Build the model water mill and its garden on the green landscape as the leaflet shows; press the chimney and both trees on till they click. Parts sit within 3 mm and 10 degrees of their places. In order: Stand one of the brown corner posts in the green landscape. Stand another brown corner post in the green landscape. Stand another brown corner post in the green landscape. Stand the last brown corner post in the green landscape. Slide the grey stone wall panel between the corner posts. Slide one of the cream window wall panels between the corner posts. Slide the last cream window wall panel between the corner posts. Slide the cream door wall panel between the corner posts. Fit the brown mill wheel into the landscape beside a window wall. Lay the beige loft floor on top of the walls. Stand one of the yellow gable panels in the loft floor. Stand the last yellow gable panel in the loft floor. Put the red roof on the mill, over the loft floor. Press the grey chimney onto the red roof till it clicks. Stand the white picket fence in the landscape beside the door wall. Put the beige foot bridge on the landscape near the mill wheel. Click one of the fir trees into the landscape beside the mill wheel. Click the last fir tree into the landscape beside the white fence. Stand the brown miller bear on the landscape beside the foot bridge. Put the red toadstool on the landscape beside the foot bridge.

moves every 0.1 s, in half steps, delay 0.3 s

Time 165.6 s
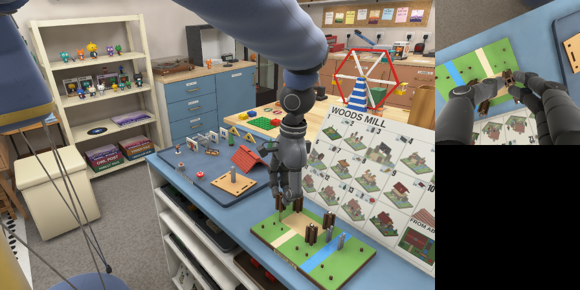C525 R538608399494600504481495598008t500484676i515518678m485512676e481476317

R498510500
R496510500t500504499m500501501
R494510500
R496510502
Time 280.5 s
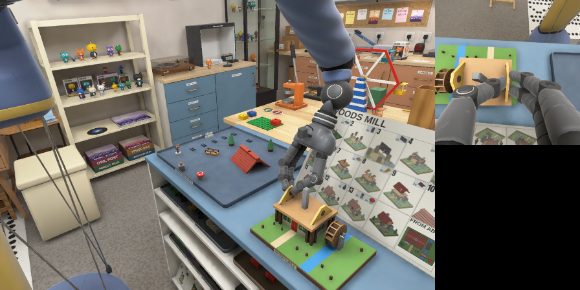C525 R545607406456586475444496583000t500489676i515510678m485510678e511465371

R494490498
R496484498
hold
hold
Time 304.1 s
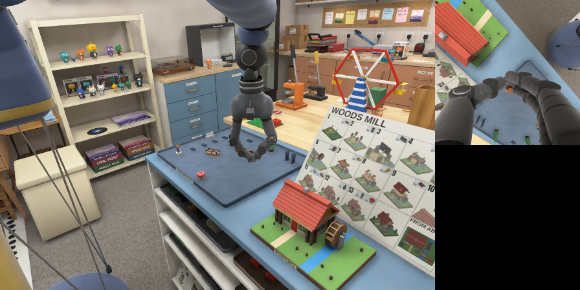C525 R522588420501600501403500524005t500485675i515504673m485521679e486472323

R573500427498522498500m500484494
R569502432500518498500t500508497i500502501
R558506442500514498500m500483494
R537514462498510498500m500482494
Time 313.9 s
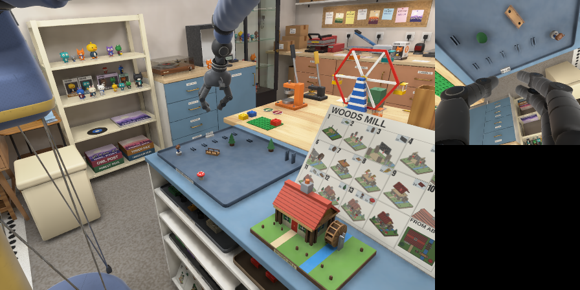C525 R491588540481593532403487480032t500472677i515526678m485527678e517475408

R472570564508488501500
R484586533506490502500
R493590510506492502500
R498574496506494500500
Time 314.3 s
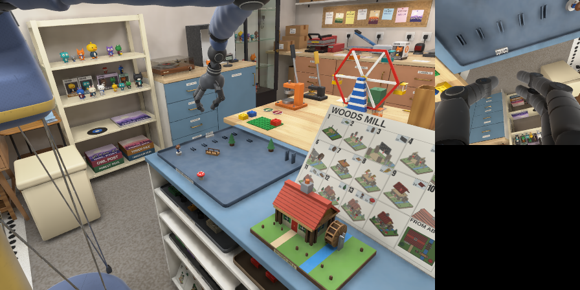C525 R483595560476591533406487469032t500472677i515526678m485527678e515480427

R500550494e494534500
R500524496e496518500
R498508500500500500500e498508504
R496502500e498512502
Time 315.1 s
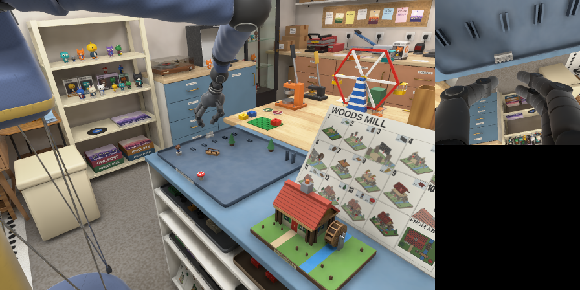C525 R482614563473590535408486462032t500472677i515526678m485527678e513491433

R505520492500498500500
R507526492
R507528492
R504530494i500501500
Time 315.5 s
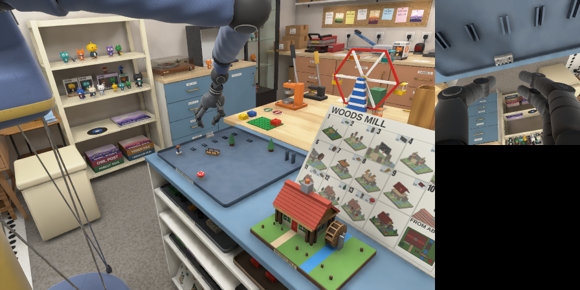C525 R482615562473590535408486463040t500468677i515530678m485530678e513492433

R502530494
R500528498e495518510
R498524500
R498514500
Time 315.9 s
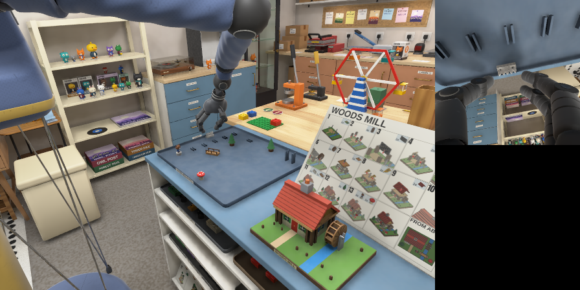C525 R484622561472590535409486462050t500463677i515535678m485536678e513495432

hold
hold
hold
Rt500506500i500495500m500495500
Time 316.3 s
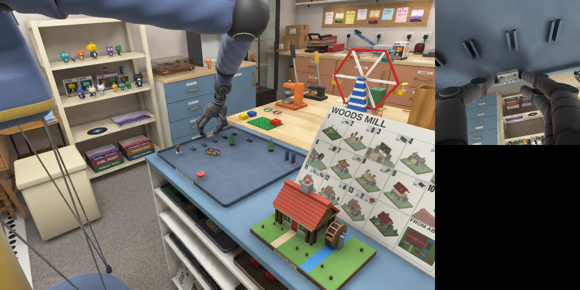C525 R484626560472590535409486462050t500463677i515535678m485536678e512497433

R496500500t500509500i500493500m500492500
Rt500504499i500497500m500497500
Rt500504500i500497500m500497500
Rt500505500i500495500m500495500
Rt500505500
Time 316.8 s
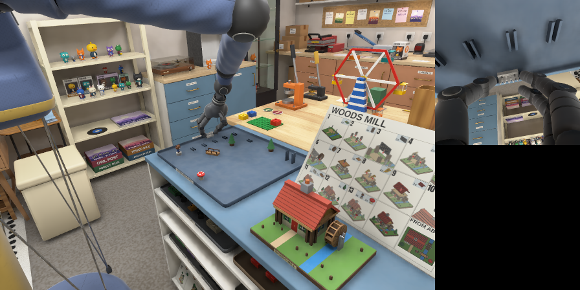C525 R484626560472590535409486462042t500468677i515532678m485532678e512497433

Rt500504500i500495500m500495500
Rt500502499i500499499m500499499
Rt500505498i500497499m500498499
Rt500508497i500495498m500497498
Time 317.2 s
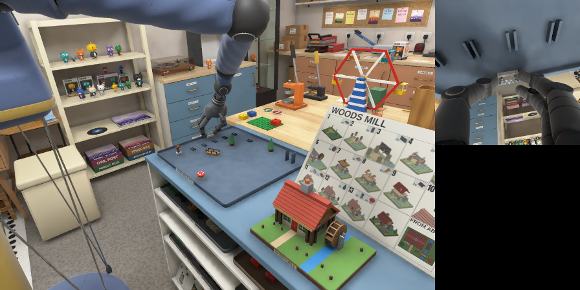C525 R484626560472590535409486462031t500473677i515527678m485526678e512497433

Rt500504499i500497500m500499500
Rm500499500
Rt500503500i500497500
Rm500499500
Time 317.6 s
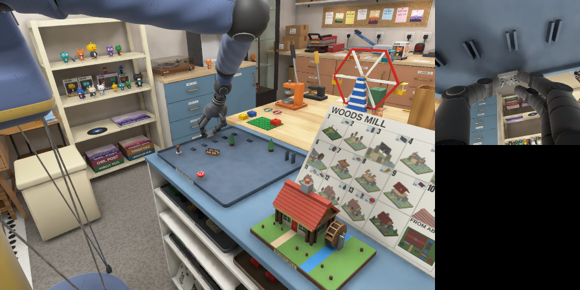C525 R484626560472590535409486462026t500476675i515526677m485523677e512497433

Ri500497499m500498500
Rt500504499m500505501
Rm500507502
Rm500507502
Rm500507502
Rm500507501
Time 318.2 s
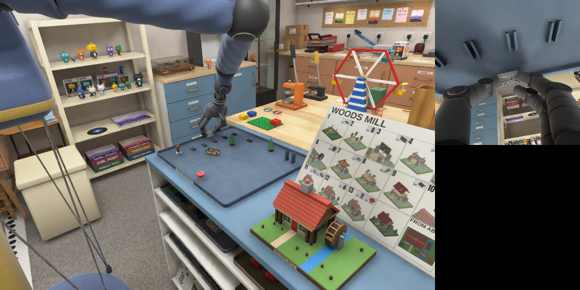C525 R485626560472590535409486462025t500477676i515525678m485523677e512497433

Ri500498500m500507501
Rm500507501
Rm500507501
Rt500503499m500507501
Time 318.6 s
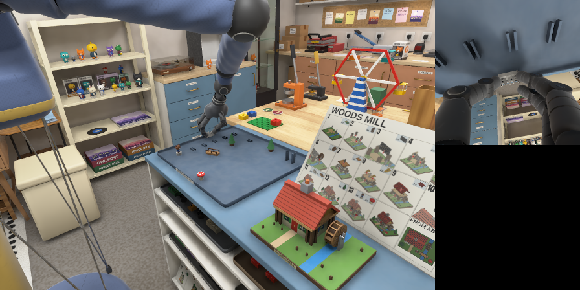C525 R485626560472590535409486462029t500477676i515525677m485532680e512497433

hold
hold
R496476502
R496452498502502500500
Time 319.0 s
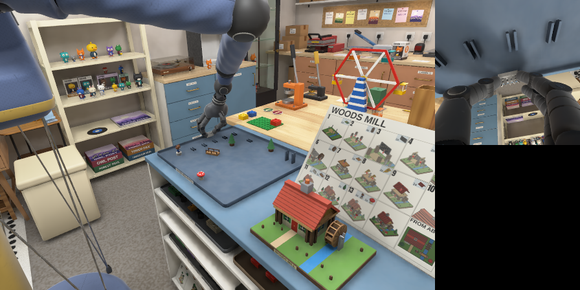C525 R485626560472590535409486462033t500477676i515525678m485540681e512497433

R501428478500508500500m500508501
R505422452500514500500m500508500
R495516510502496500500m500508500
R492552532500490500500m500508500
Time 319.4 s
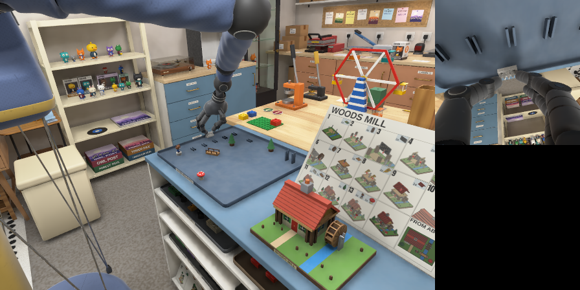C525 R485621560472589535408487462031t500479675i515524678m485543681e513495431

Rm500508500
Rm500508500
Rm500508500
R496500496t500483501i500512500m500479496
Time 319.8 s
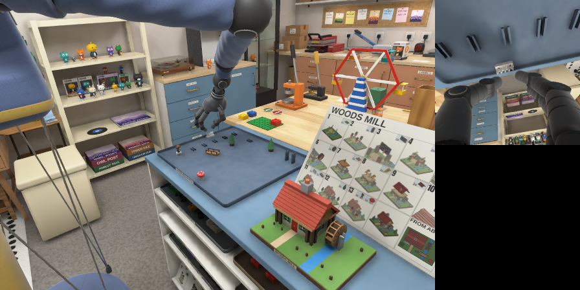C525 R484620559472589536408486462035t500480675i515523677m485552682e513496431

R496504502500496498500e497504514
R494510506500494498500e497504520
R495512508500494498500
R496514504500496496500
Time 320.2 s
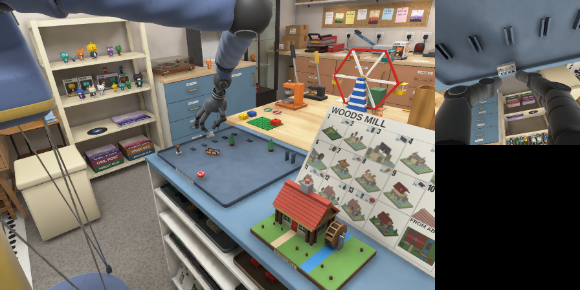C525 R485619560473589536408487463040t500479675i515523677m485560682e513495430

R496512502
R494512500500498498500
R496512500
R496512502
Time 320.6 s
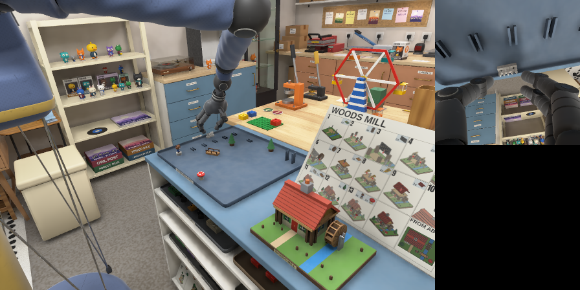C525 R484622561473590535409488459050t500463676i515535678m485536678e513495433

R496512500
R496510500
R498504500
hold
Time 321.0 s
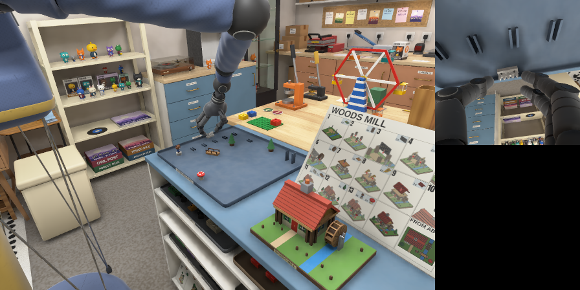C525 R484624561473590535410489458050t500463676i515535678m485536678e512496434

hold
hold
hold
hold
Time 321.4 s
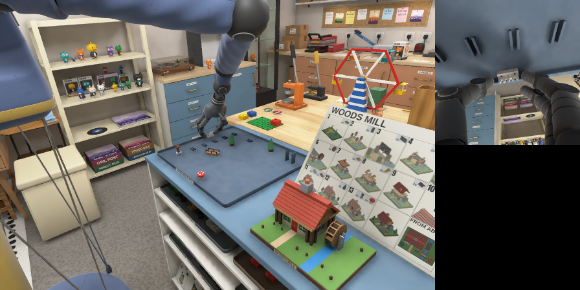C525 R484626561473590535410489458050t500463676i515535678m485536678e512497434

hold
R498500498
hold
hold
hold
R496498502
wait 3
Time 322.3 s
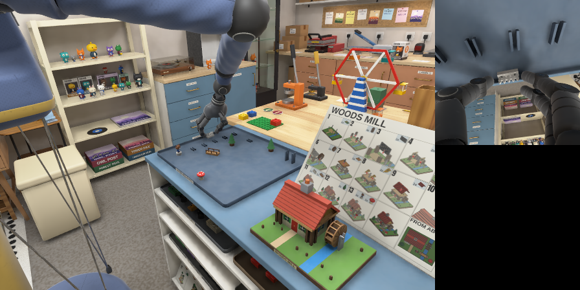C525 R484626561473590535410489458050t500463676i515535678m485536678e512497434

Rt500508500i500493500m500492500
Rt500511500i500489500m500489500
Rt500511500m500489500
Rt500502500i500499500m500498500
Rt500503498i500497499m500499499
Rt500507497i500494498m500497498
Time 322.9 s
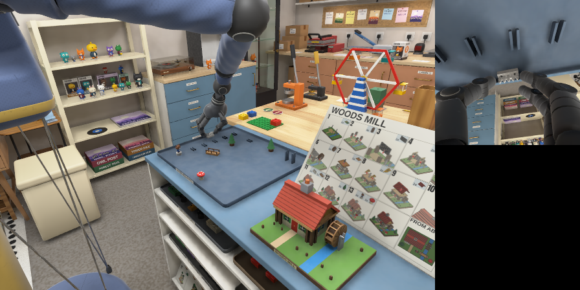C525 R484626561473590535410489458043t500466676i515532678m485533678e512497434

Rm500496499
Ri500492498m500496499
Rt500506499
hold
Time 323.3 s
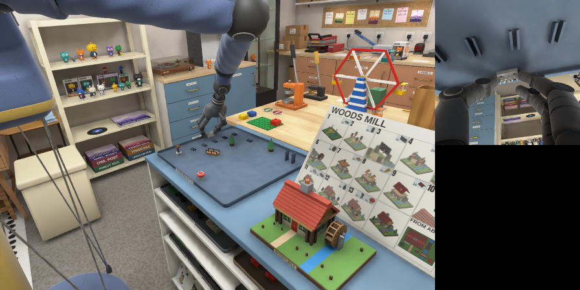C525 R484626561473590535410489458032t500472675i515528678m485526677e512497434

Rm500499500
Ri500491498m500507502
hold
Rm500507502
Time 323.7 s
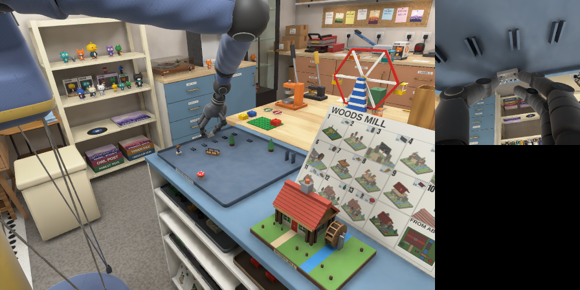C525 R484626561473590535410489458029t500473676i515528678m485522676e512497434

Rm500507502
Rm500507501
Rm500507501
Rm500507501
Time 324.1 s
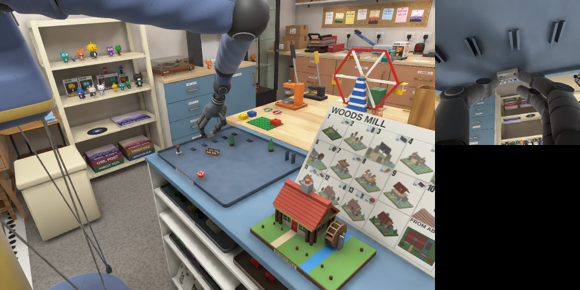C525 R484626561473590535410489458032t500473676i515528678m485528678e512497434

Rm500507501
hold
hold
Rm500508501
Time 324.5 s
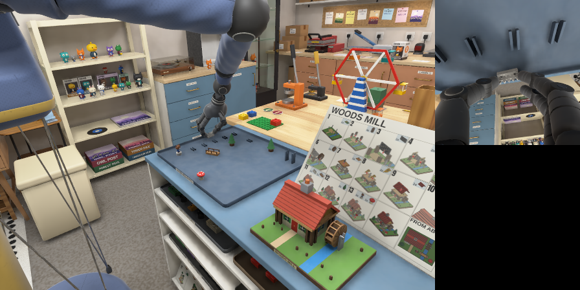C525 R484626561473590535410489458037t500473676i515528678m485537680e512497434

hold
Rm500508501
Rm500508500
Rm500508500
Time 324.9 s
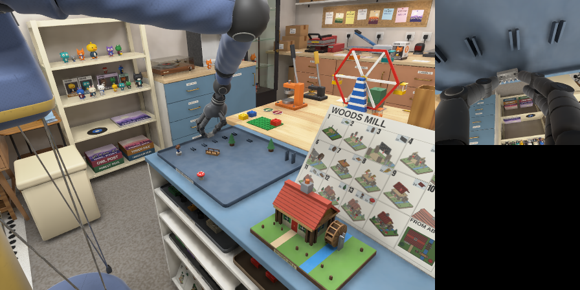C525 R484626561473590535410489458040t500473676i515528678m485544681e512497434

Rm500508500
Rm500508500
Rm500508500
hold
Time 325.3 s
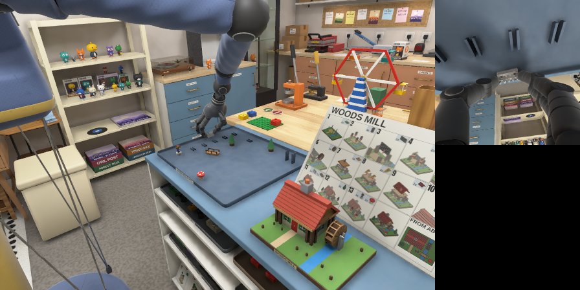C525 R484626561473590535410489458045t500473676i515528678m485553681e512497434

hold
hold
R496476500
R496450496500502500500
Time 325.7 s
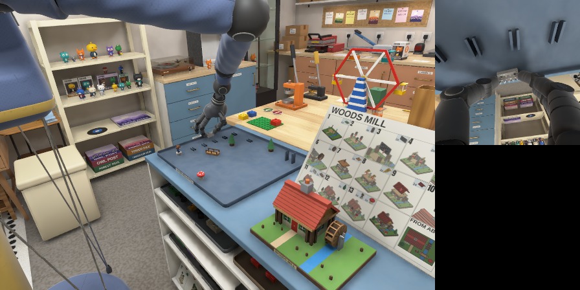C525 R484626561473590535410489458049t500473676i515528678m485562681e512497434

R501426478500508500500
R505422454500514500500
R515434427500518500500e512474409
R518458407500522500500e509478396
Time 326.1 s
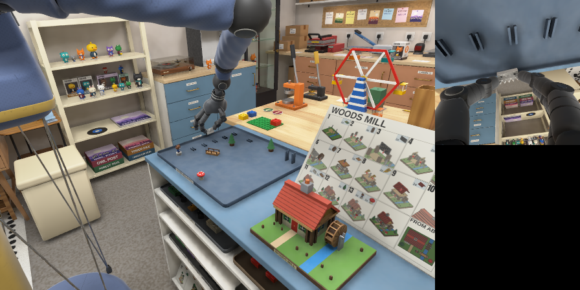C525 R484619560474590535409489460049t500473676i515528678m485562681e513495432

R521480395498524500500
R521492393498524502500
R521498393500524502500
R521502391500526500500
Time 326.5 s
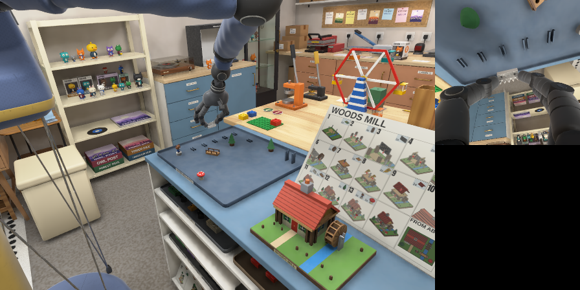C525 R487608547479590539405490471049t500473676i515528678m485562681e516488414

R521502391500528500500e481498387
R521502393500528500500
R521502393498530500500
R519502393498530500500
